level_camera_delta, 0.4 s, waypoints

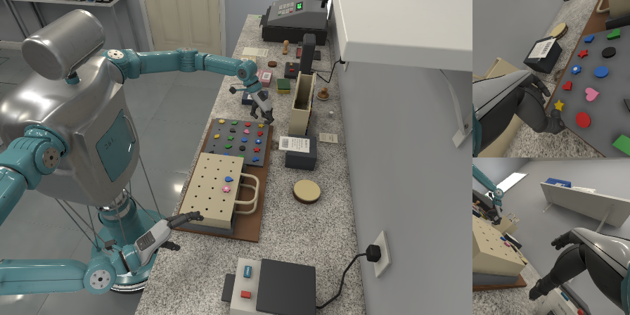R -132 705 408, 65 63 41, 52 -77 37, 96, tips 15 -12 123, 21 106 124, 4 106 125. L 106 807 997, -3 100 3, -77 -5 63, 21, tips 17 -22 106, 17 -72 107, 6 -44 74. Base. Camera 859, 0 72 70, 100 0 0

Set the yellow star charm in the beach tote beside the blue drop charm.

R500500500 L501531500499500499501t500500500i500500500m500500500 B500500500
